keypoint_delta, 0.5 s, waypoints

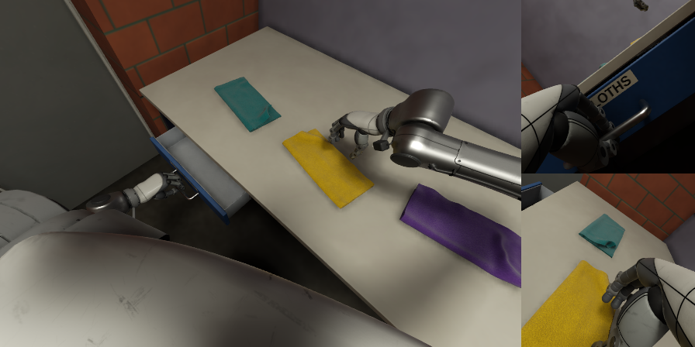R 242 499 402, 0 100 1, -53 -1 85, 54, tips 13 16 134, 25 86 136, 7 86 136, -11 86 131. L -300 712 377, 38 85 37, -60 53 -60, 0, tips 19 -49 131, 24 -59 135, 6 -55 133, -11 -58 132. Base. Head 22 58. Camera 1431, 0 85 53, 100 0 0

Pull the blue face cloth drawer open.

R500500500498500504503500496t500500500i500500500m500499500r500499500 L461499462499501499499501499t501474486i497518492m500503498r500505498
